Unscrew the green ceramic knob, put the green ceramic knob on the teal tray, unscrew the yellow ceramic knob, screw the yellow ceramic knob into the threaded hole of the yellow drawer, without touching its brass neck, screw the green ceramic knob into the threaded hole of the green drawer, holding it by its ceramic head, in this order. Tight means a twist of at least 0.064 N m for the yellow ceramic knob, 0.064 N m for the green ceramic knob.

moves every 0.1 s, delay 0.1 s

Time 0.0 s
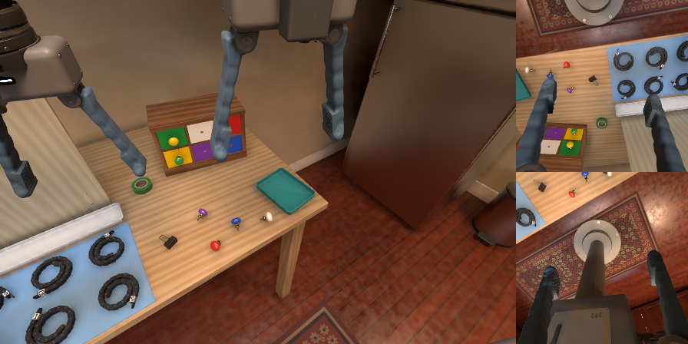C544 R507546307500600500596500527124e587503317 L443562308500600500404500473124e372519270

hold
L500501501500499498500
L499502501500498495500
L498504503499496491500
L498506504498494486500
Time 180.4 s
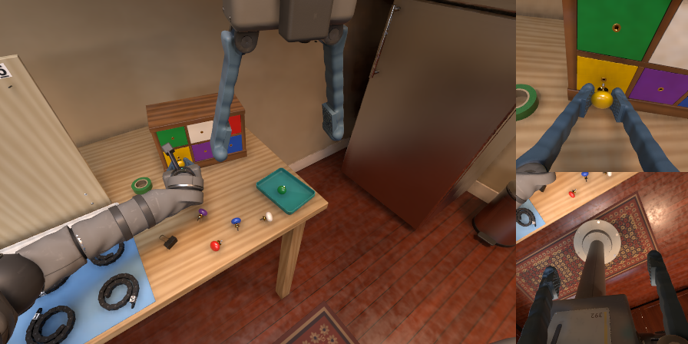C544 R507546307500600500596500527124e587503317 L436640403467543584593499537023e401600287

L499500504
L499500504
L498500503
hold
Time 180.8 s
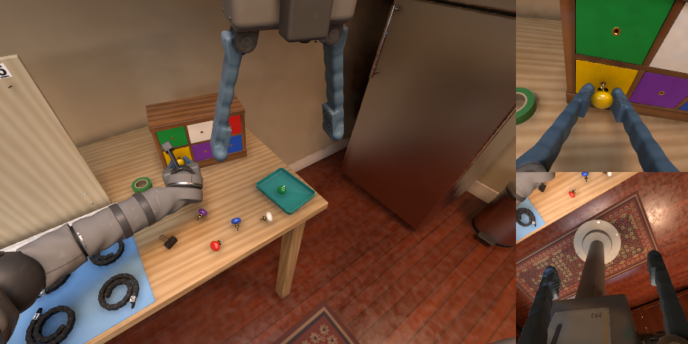C544 R507546307500600500596500527124e587503317 L436640404467543584593499536023e402600288

L499500501
L500500501
hold
hold
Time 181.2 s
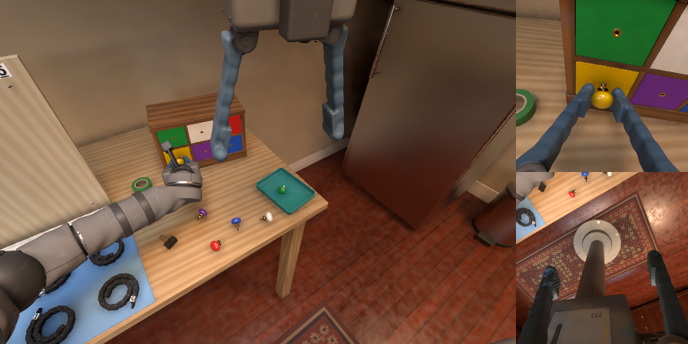C544 R507546307500600500596500527124e587503317 L435640405467543584593499536023e402599288

hold
L500500501
L499500502
hold
L499500502500500500511
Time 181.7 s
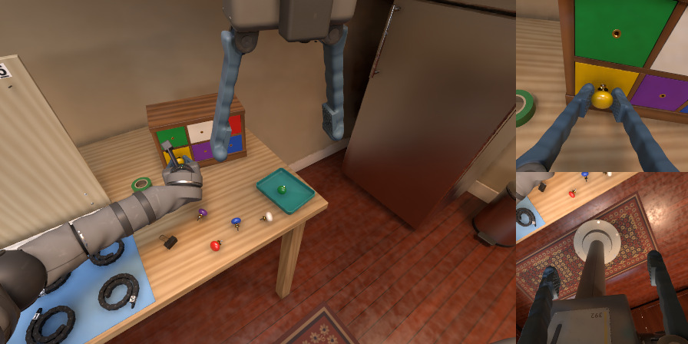C544 R507546307500600500596500527124e587503317 L435640405467543584593499536023e402599288

hold
hold
hold
L500500500501500500500
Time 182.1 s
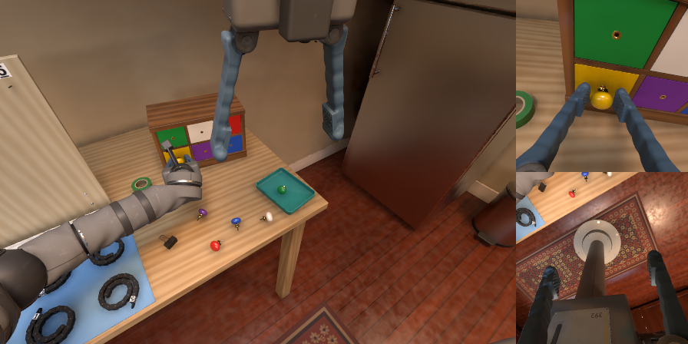C544 R507546307500600500596500527124e587503317 L435640406467543584593499537034e402599289

L500499500505500502500
L500499499510500504500
L500499499514500506500
L500498499517500506500
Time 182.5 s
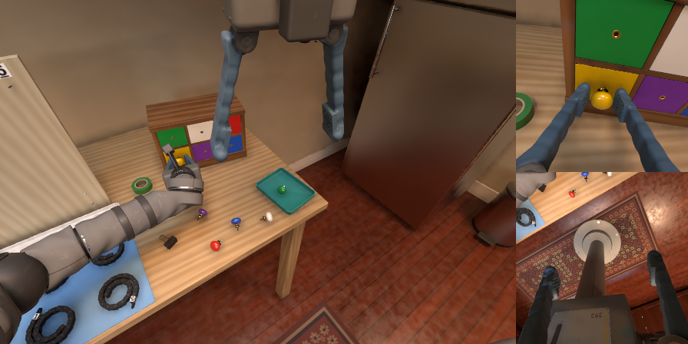C544 R507546307500600500596500527124e587503317 L435640406466535587593499537034e402600288

L501499498516500506500
L501499498516500503500
L501499499515498490500
L501499500515496477500
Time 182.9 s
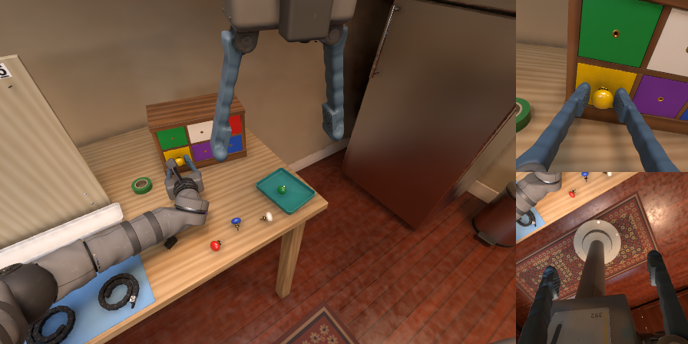C544 R507546307500600500596500527124e587503317 L435640405465516592593496536034e405605285

L500499500510497478500
hold
L500500500502500496500
L500500500501500499485
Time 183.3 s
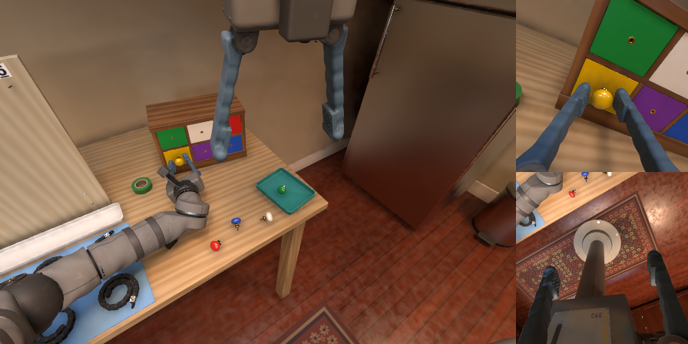C544 R507546307500600500596500527124e587503317 L435639405465513593588472537034e406609283

hold
hold
hold
hold
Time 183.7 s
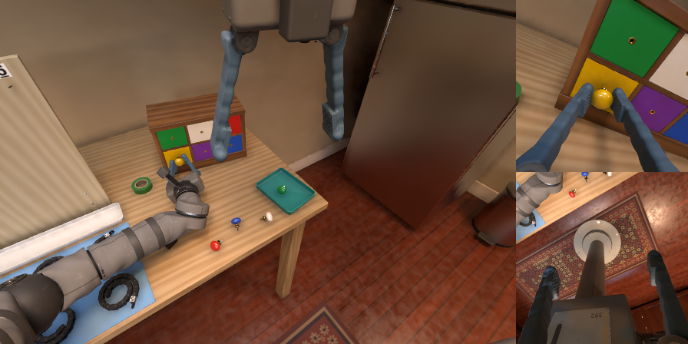C544 R507546307500600500596500527124e587503317 L435639405465513593588471537025e406609283

hold
L500500500498500504492
L500500501492503521500e497488508
L500500501484505541500e496480514
L500500502479507555500e496475517
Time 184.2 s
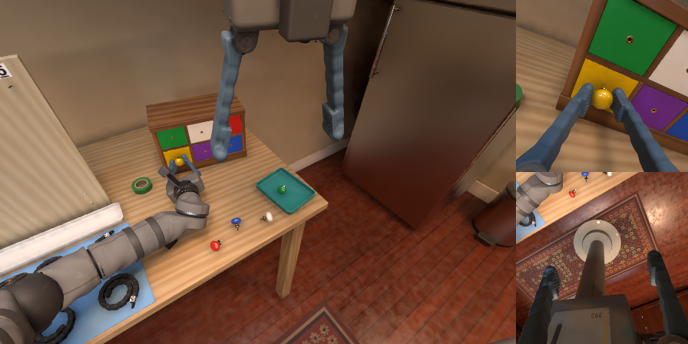C544 R507546307500600500596500527124e587503317 L435639405465513593591480537025e406608284

L499500502477508560500e497474518
L499500502476509561500e498474517
L499500502476509562500e499473517
L499500501476508562500e501473517
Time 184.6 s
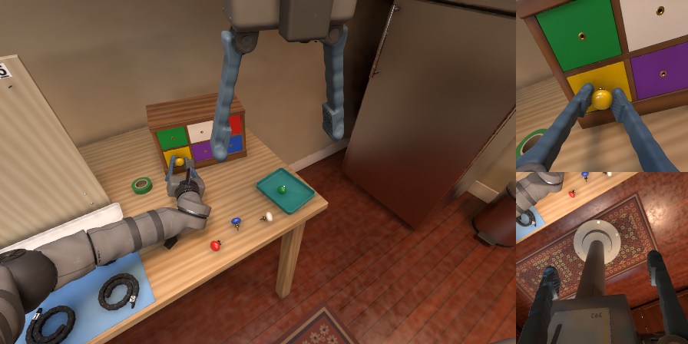C544 R507546307500600500596500526124e587503317 L435639405464512592581553525024e405599290

L499500501477508561504e504473517
L499500501477508561500
L500500501478508557500
L499499500484505541500
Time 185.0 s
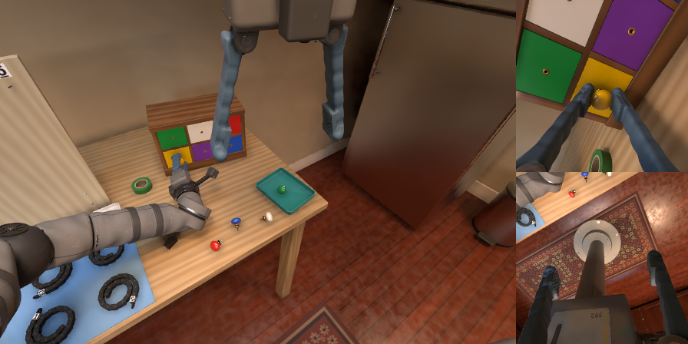C544 R507546307500600500596500527124e587503317 L435640406464512593511599492023e406588297

L500499500492503522511
L500499500497501508500
hold
hold
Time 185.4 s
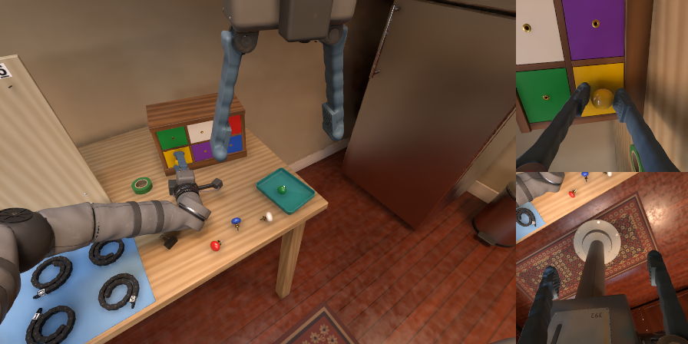C544 R507546307500600500596500527124e587503317 L435639406464512593482597481034e407585298

L500500500502499496500
L500500500509497478500
L500501500516495458500
L500501499521493444500e493522486
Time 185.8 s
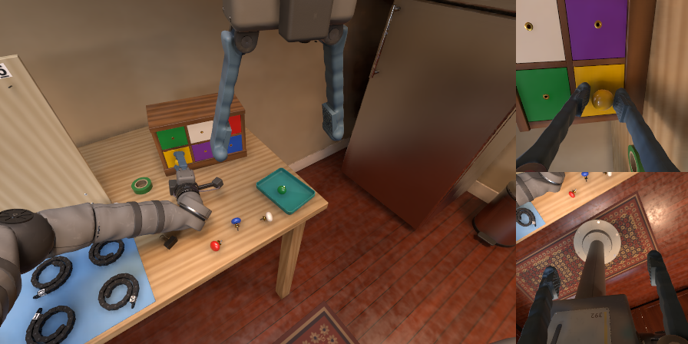C544 R507546307500600500596500526124e587503317 L435639406464512593498599487034e406589296

L500500499523492439500e495524485
L500500499524492439500e496525484
L499500500524492439500e498526483
L500500500524492439500e500526483
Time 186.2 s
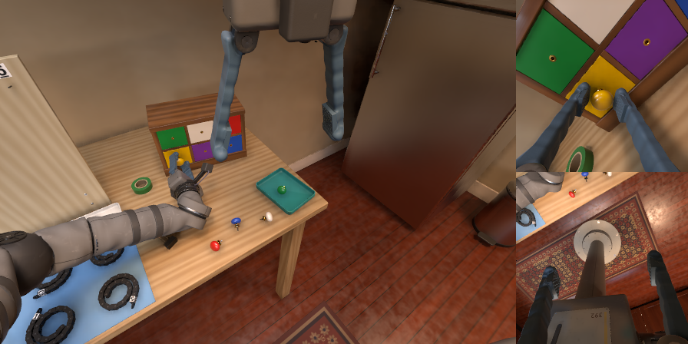C544 R507546307500600500596500527124e587503317 L435639406464513592559580512034e405595292

L500500499524492439500e501526483
L500500499524492439500e503526483
L500500499524492439500e505525483
L500500499524492438500e507525483
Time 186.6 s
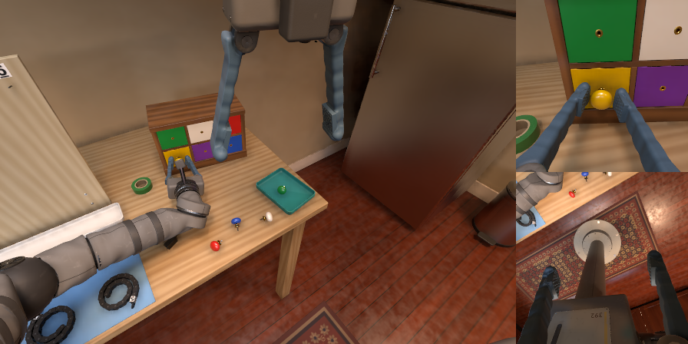C544 R507546307500600500596500527124e587503317 L435639405465514593593499536034e406607285

L500500499524492438500e509524483
L500500499524492439500e511524483
L500500499524492439500e513523484
L501500499524492439500e515522484
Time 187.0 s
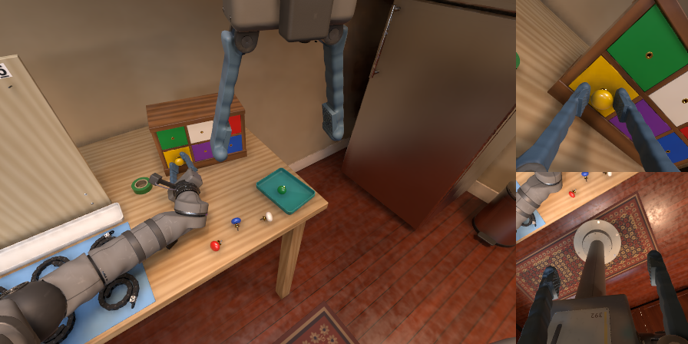C544 R507546307500600500596500527124e587503317 L435639405465514593566433534034e408613280

L500500499523492442500e516520485
L500500500516494460500
hold
L500500500
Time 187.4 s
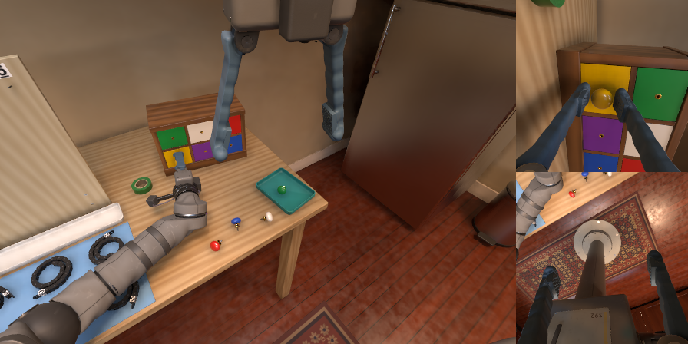C544 R507546307500600500596500527124e587503317 L435639405465513593502401514034e413620275

L500500500500500500485
L500500500500500500500
hold
hold
hold
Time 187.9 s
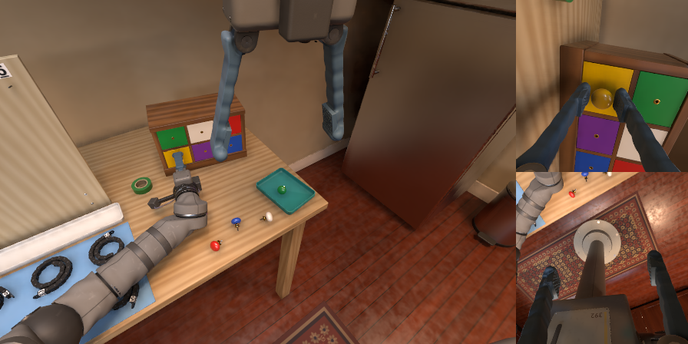C544 R507546307500600500596500527124e587503317 L435639405465513593498401513031e413621275

hold
L500500500498501503500
L500500500491503521492
L500500500484505542500
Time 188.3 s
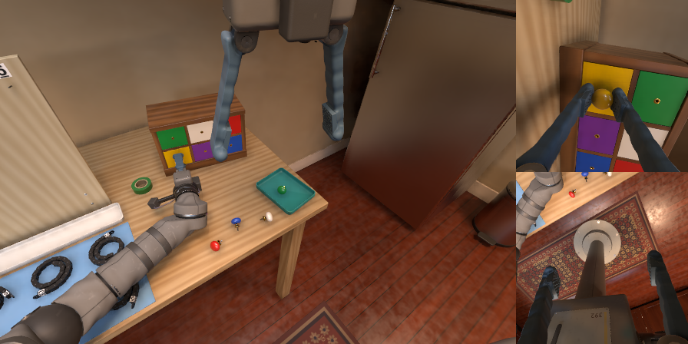C544 R507546307500600500596500527124e587503317 L435639405466512593506401515024e413620275

L500500501478507556500
L500500501477508560500e485477517
L500500501476508561500e485475518
L500500501477509561500e488474518
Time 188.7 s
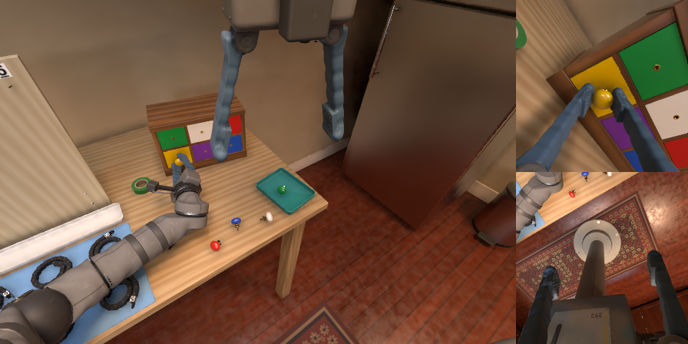C544 R507546307500600500596500527124e587503317 L435639405464513593570438536024e408613281

L500500502477509561504e490475517
L500500502476509561500e492475517
L500500502476508561500e495474517
L500500502476508561500e496474517
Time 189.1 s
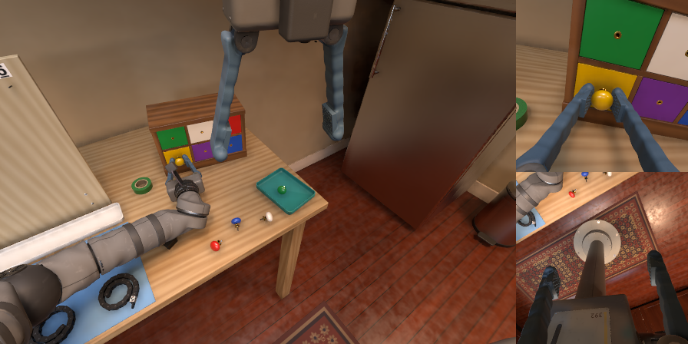C544 R507546307500600500596500526124e587503317 L435639406464513592593515534023e406604287

L500500501477509561500e497473517
L500500501476509561504
L500500501476509561500
L499500501476508561500
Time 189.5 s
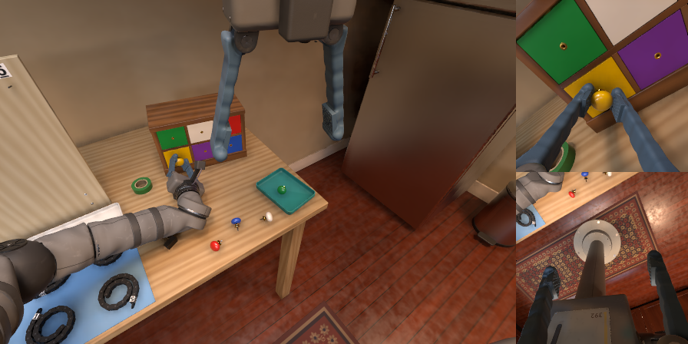C544 R507546307500600500596500527124e587503317 L435639406464512592555583511023e405595293

L499500501477508561500
L499499501478508558500e506473516
L499499501484505541500
L499499501491503522512
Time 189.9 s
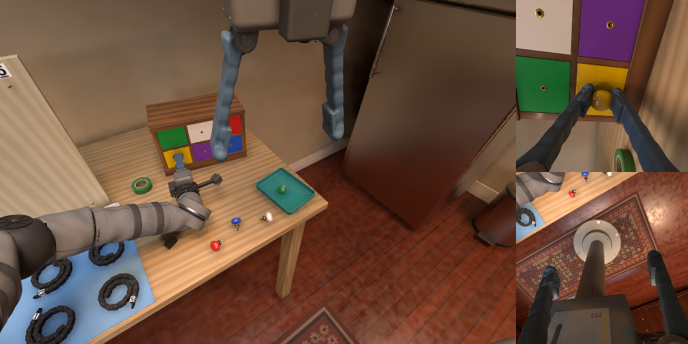C544 R507546307500600500596500527124e587503317 L435640406464511593494599486022e407588297

hold
hold
hold
hold
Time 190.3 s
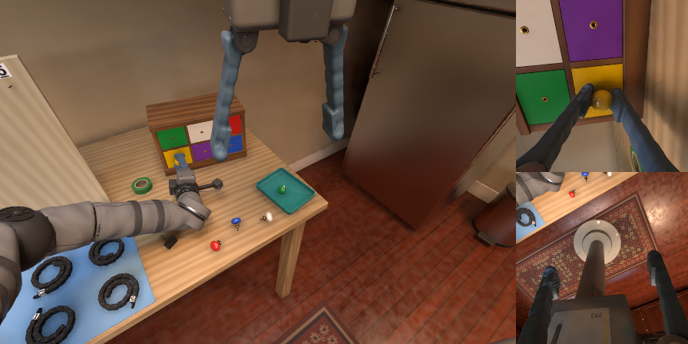C544 R507546307500600500596500527124e587503317 L435640406464512593482596481025e408585299

hold
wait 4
L501501500
hold
hold
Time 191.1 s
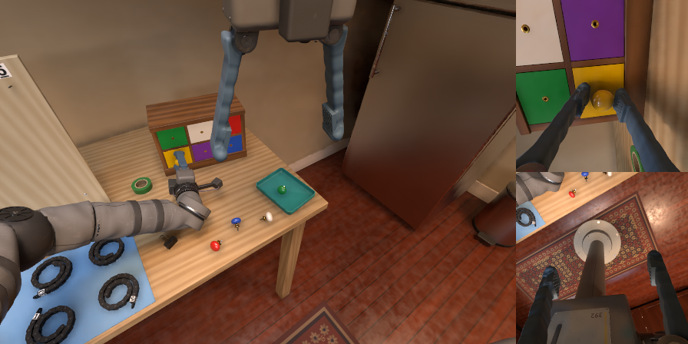C544 R507546307500600500596500527124e587503317 L435639406464512593482597481034e407585299

hold
L500500499508497479500
L501500499516494457500
L500500499522492442500
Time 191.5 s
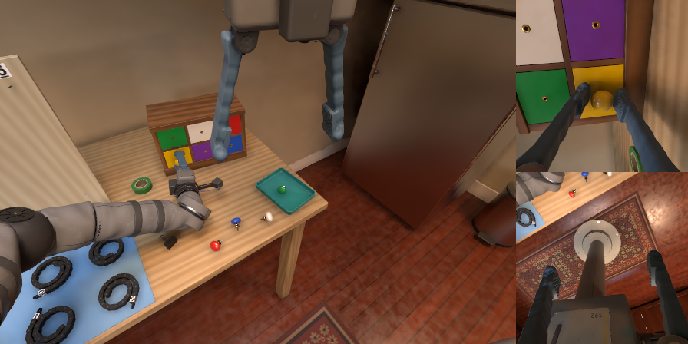C544 R507546307500600500596500526124e587503317 L435639406464512593497599486034e407588297

L500500499524492439500e495526484
L500500499524492439500e496525484
L500500499524492439500e498525484
L500500499524492439500e499526483
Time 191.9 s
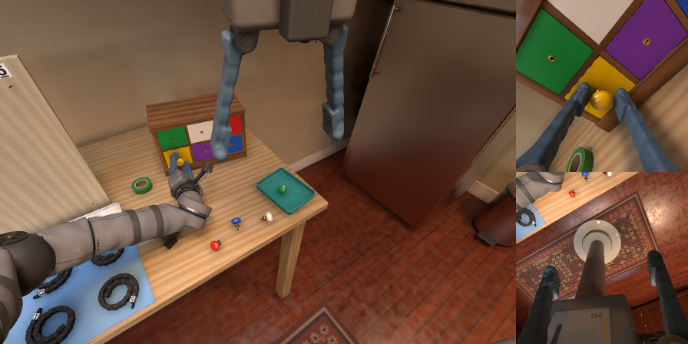C544 R507546307500600500596500527124e587503317 L435640406464513592566573516034e405597291

L500500499524492439500e501526483
L500500499524492439500e503525483
L500500499524492439500e505525483
L500500499524492438500e507525483
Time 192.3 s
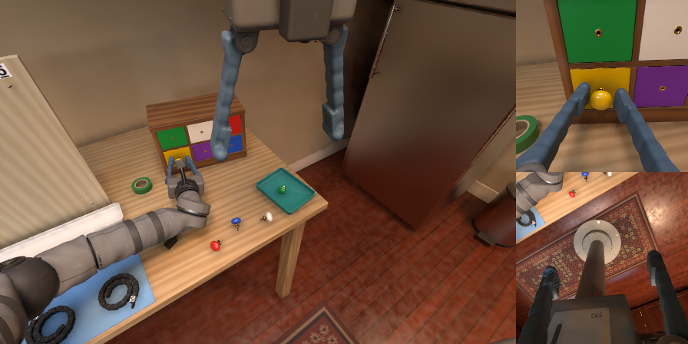C544 R507546307500600500596500527124e587503317 L435639406465514592593499536034e406607285

L500500499524492438500e509524483
L500500499524492439500e511524483
L501500499524492439500e513523483
L501500499524492439500e515522484
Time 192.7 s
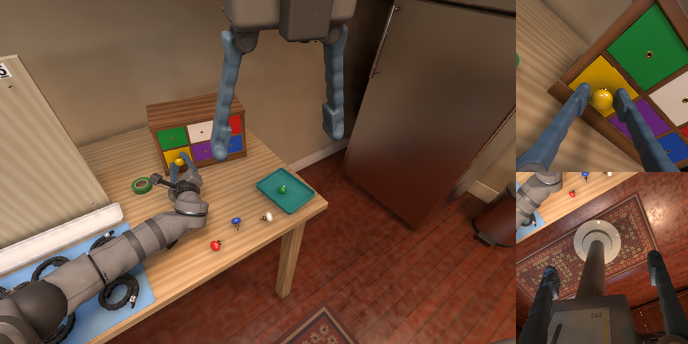C544 R507546307500600500596500527124e587503317 L435639405465514593558426533034e409615279

L500500499523492442500e515520485
L500500499516494460500
hold
hold
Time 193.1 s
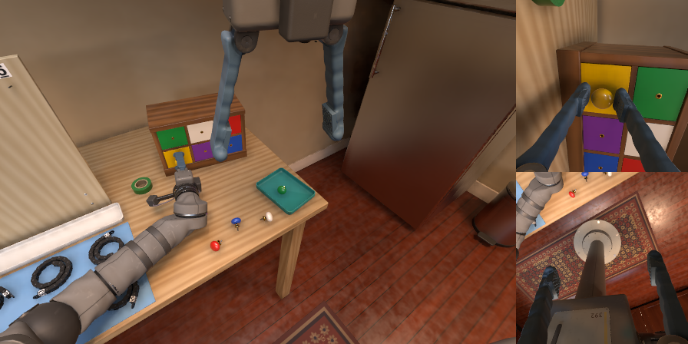C544 R507546307500600500596500527124e587503317 L436639405466513593502401515034e413620275

L499500500500500500485
L500500500500500500500
hold
hold
hold
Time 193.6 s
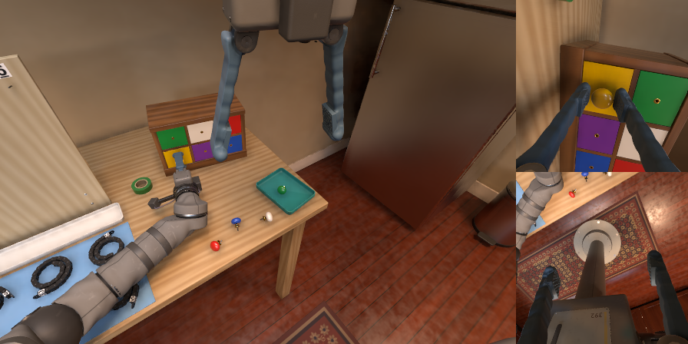C544 R507546307500600500596500527124e587503317 L436639405465513593498401513029e414621275

hold
L500500500499501504500
L500500500492503521494
L500500501484506542500
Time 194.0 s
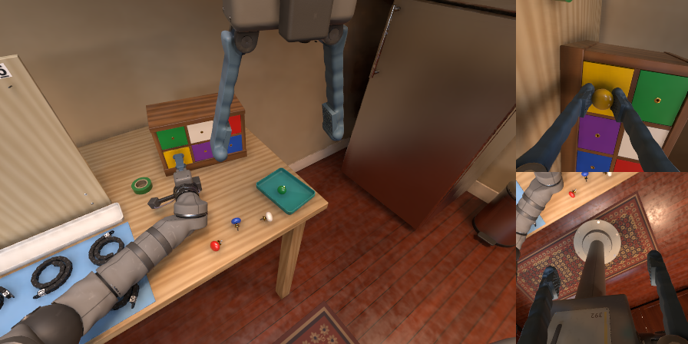C544 R507546307500600500596500527124e587503317 L436640405466513593506401516023e413620275

L500500501479507556500
L500499502478508560500e486477518
L500499502477509561500e486475519
L500499502477509561500e487474518
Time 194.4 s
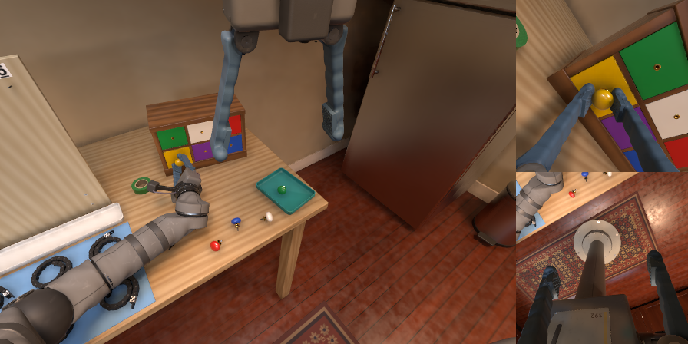C544 R507546307500600500596500527124e587503317 L435640405464513592569437536023e408613281

L500499502477509562500e490475518
L500499502477509562500e493474518
L500499502476509562500
L500500502476509561500
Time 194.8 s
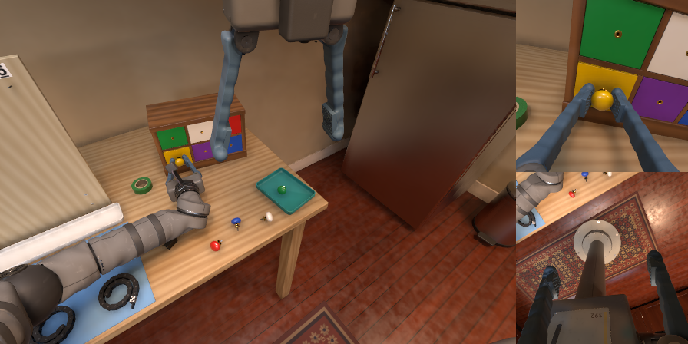C544 R507546307500600500596500526124e587503317 L435640406464513592593515534023e406604287

L500500502476509561500
L500500502476509561500
L500500501476509562500e501472518
L500500501476509562500e504471518
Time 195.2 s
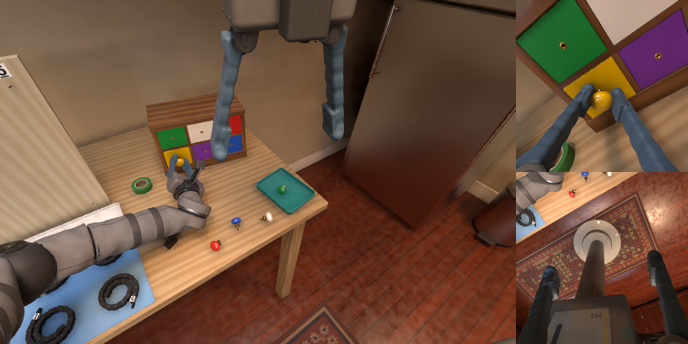C544 R507546307500600500596500527124e587503317 L435640406464512592563576515022e405598291

L500500501476508562500e506471518
L500500501478508558500e507473516
L500499501484505541500
L500499501491503521513
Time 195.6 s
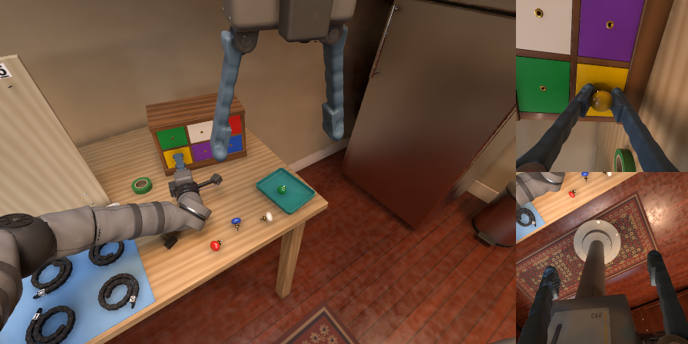C544 R507546307500600500596500527124e587503317 L435640406464511593489598484022e408586298

L500499500497501507500
hold
hold
L500500500500500500500
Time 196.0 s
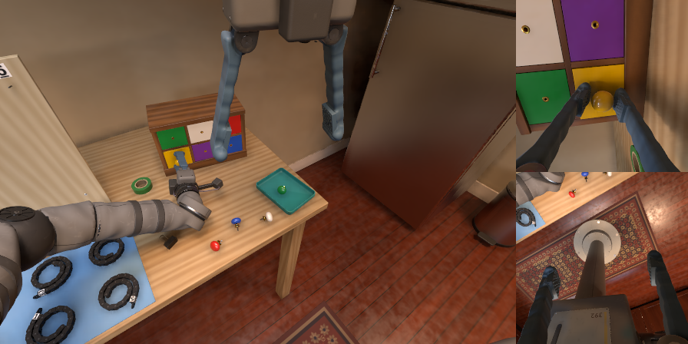C544 R507546307500600500596500527124e587503317 L435639406464511593482597481035e408585299

hold
L500501500501499497500
L501501500508497478500
L501501500516495458500
L500500499521493444500
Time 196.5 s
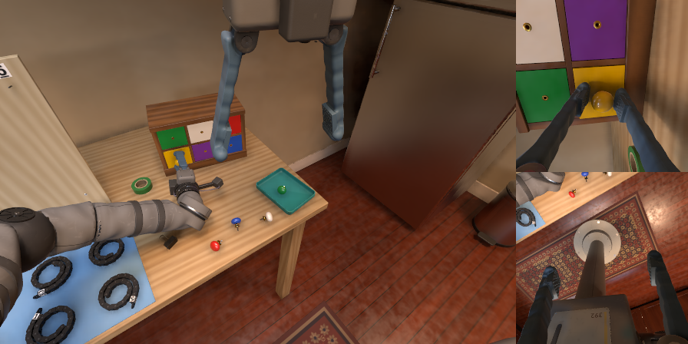C544 R507546307500600500596500527124e587503317 L435639406464512593490598484035e408586298

L500500499523492440500
L500500499524492439500e496526484
L500500499524492439500e498525484
L500500499524492439500e499525484
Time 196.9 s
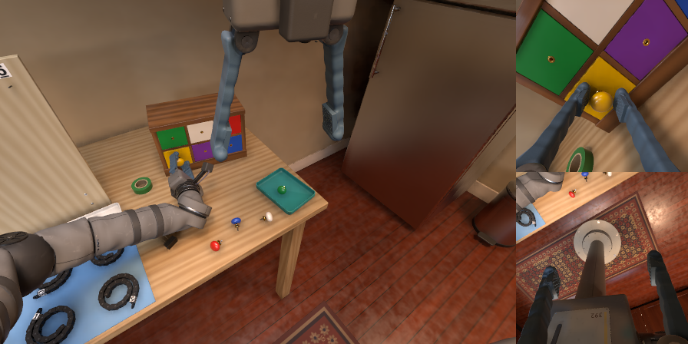C544 R507546307500600500596500527124e587503317 L435640406464513592559580512035e405595292

L500500499524492438500e501525483
L500500499524492438500e503525483
L500500499524492439500e505525483
L500500499524492439500e507525483
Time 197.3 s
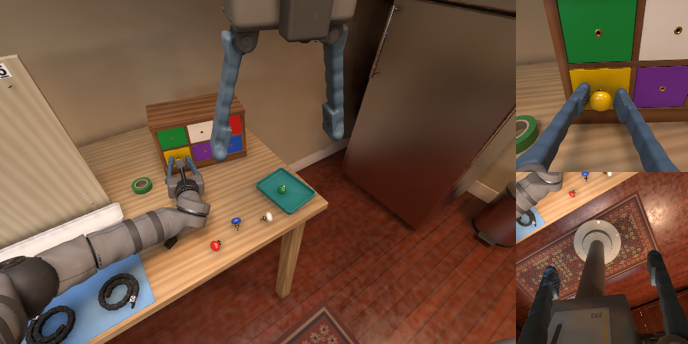C544 R507546307500600500596500527124e587503317 L435639406465514592593509534035e405604287

L500500499524492439500e509525483
L500500499524491439500e511524483
L500500499524491439500e513523483
L501500499524492438500e514522484
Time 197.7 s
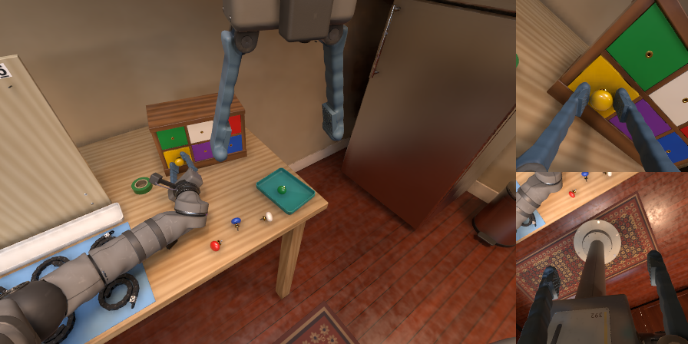C544 R507546307500600500596500527124e587503317 L435639406465514593566433534035e408613280

L500500499523492442500e514521484
L500500499516495460500
hold
hold
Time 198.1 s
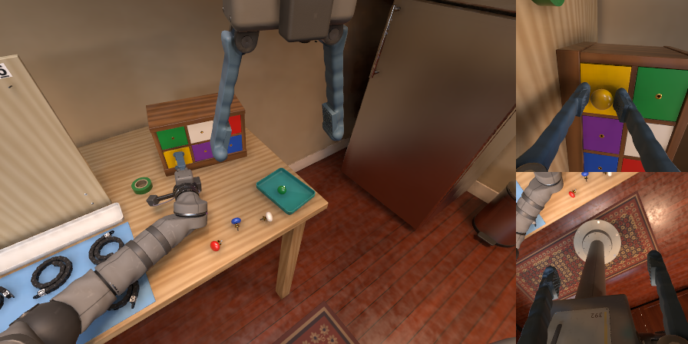C544 R507546307500600500596500527124e587503317 L436639405466513593502401515035e413620275

L500500500501500500484
hold
L500500500500500500500
L500500500
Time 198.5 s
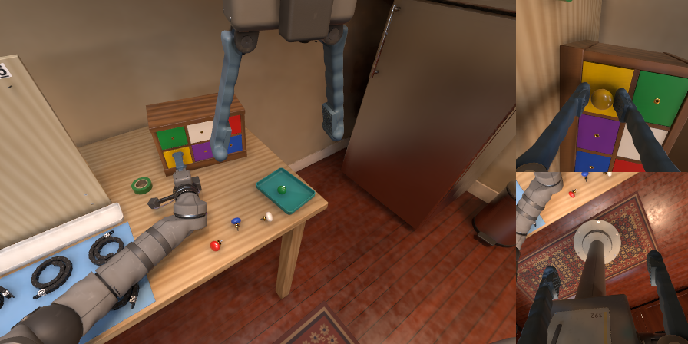C544 R507546307500600500596500527124e587503317 L435640405466512593498401512035e413621274

hold
hold
L500500500499500504500
L500500501492502522494
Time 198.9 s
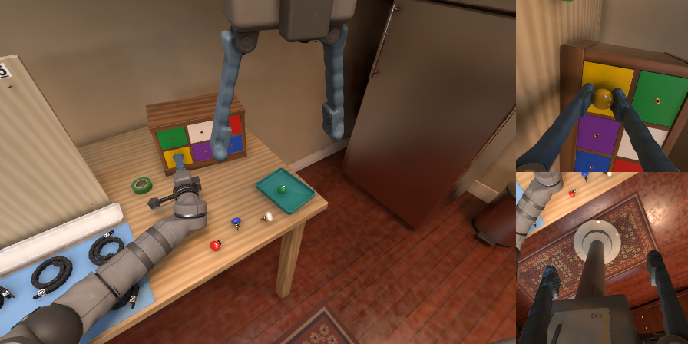C544 R507546307500600500596500527124e587503317 L435640405466513593498401513024e413621274

L500500501484505542500
L500500501479508555500e485479515
L500500501477509560500e484476517
L500499502477509561500e486475518
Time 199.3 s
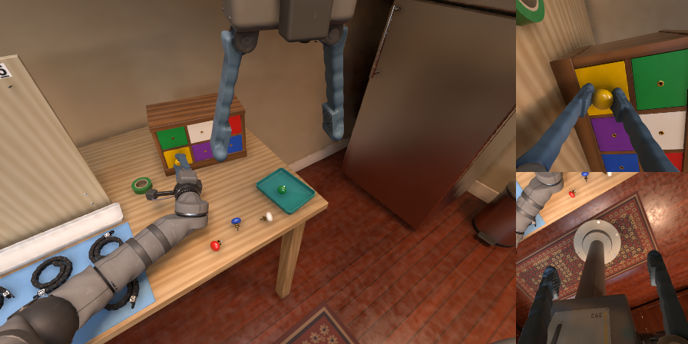C544 R507546307500600500596500527124e587503317 L435640405465513593538412527023e411617278

L500499502477509562500e489475518
L500499502477509562500e491475518
L500499502477509562500e493475517
L500499502476509562500e494474517
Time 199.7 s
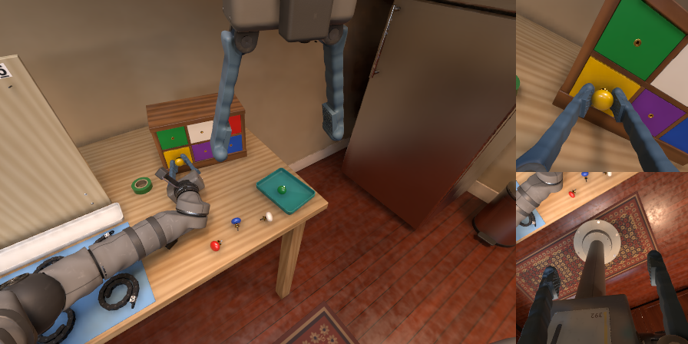C544 R507546307500600500596500527124e587503317 L435640406464513592591484538023e406606285

L500499502476509561500e496474517
L500499502476509561500e498473517
L501499502476509561500e500473517
L501499501476509562500e502473517
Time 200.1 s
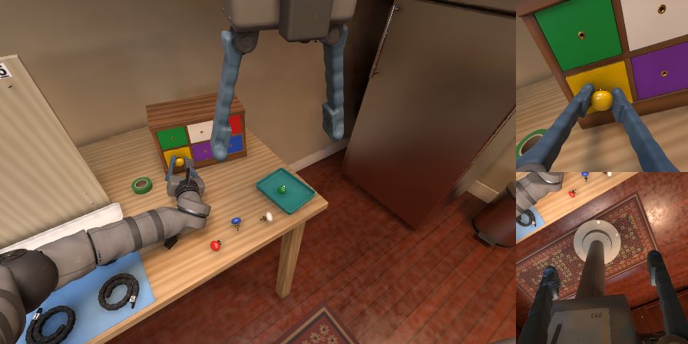C544 R507546307500600500596500527124e587503317 L435640406464513592576561521022e405597291

L501499501476508562500e504472517
L501499501476508562500e506472517
L501499501478508558500e507474516
L501499501484506541500
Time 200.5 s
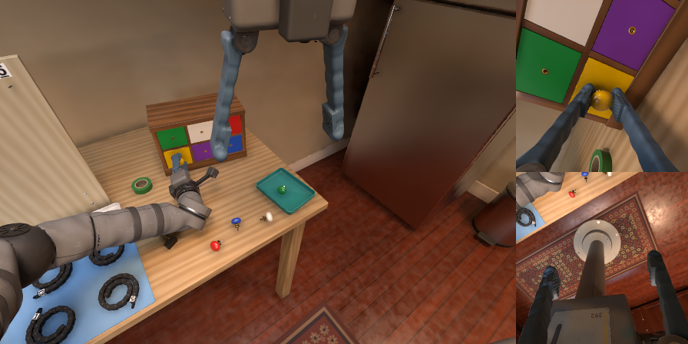C544 R507546307500600500596500527124e587503317 L435640406464512592520598496022e407590296

L501499501491503522513
hold
hold
hold
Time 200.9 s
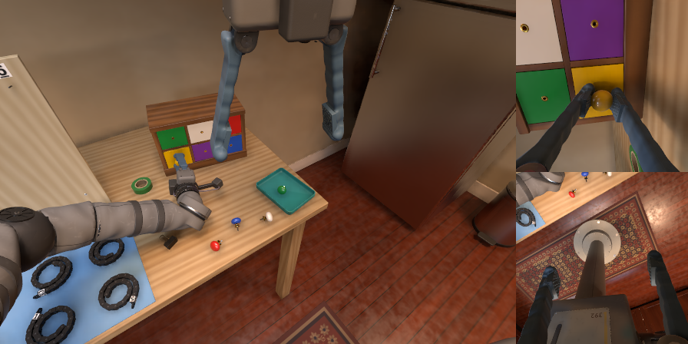C544 R507546307500600500596500527124e587503317 L435640406464512592483597481022e408585299

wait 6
L499500500
hold
hold
L500500500508497479500
